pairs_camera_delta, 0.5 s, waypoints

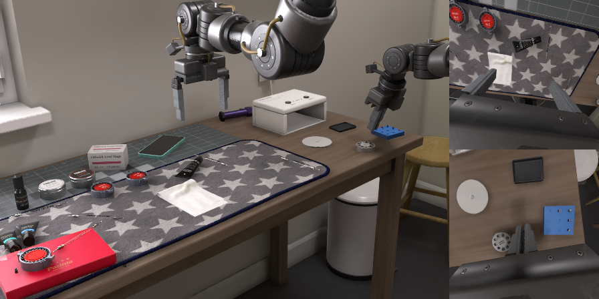R 415 -68 1487, -19 79 59, 75 -27 60, 5. L -51 -93 1234, 4 93 37, 80 -25 55, 110. Camera 546, -4 -93 -37

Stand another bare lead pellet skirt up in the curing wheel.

R: position x=-39 y=+27 z=-32 rotation rx=+0.0 ry=+0.0 rz=+0.1 grip=+1 | L: position x=+0 y=+0 z=+0 rotation rx=+0.0 ry=+0.1 rz=+0.1
